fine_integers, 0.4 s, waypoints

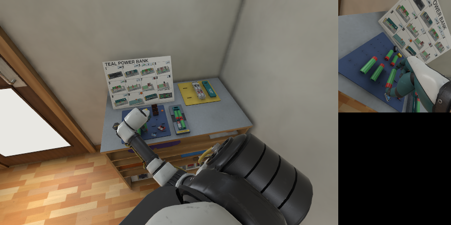R 478 -305 878, -11 -18 -98, 86 -50 0, 40, tips 15 9 125, 15 84 126, 6 44 69, -10 40 61, -21 40 55. Base. Head -46 48. Camera 49 -59 1523, 46 -48 -75, -71 -70 0
47789,-30524,87841,26228,15097,-2756,3973,1537,900,12460,1508,8376,12560,611,4370,6872,-954,3992,6050,-2060,3968,5493,0,0,0,-7955,8373

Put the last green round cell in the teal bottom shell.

45226,-31474,90392,21666,20612,-2277,2478,1614,2350,12363,1568,7054,12453,612,4372,6525,-956,3992,5789,-2089,4035,5222,8,-19,-5,-7949,8370
